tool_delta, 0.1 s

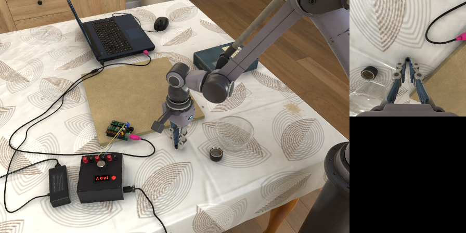R 7 692 622, 0 100 0, -78 0 63, 9. Camera 715, 0 69 72, 100 1 0

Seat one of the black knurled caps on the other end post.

R506502485500500500491
